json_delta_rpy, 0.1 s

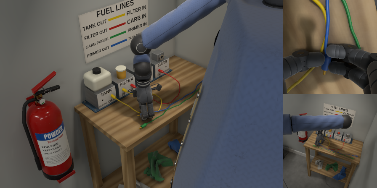R 514 -608 5, -1 -1 -100, -63 78 0, 3, tips 0 -20 157, 15 3 158, -15 8 160. Base. Camera 64 424 919, 34 -75 -57, -92 -39 -4

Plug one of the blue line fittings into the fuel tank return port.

{"arm": {"grip": 0.00, "thumb": {"thumb_x": 0.0, "thumb_y": 1.2, "thumb_z": 0.1}, "index": {"index_x": 0.0, "index_y": -1.1, "index_z": -0.1}}}
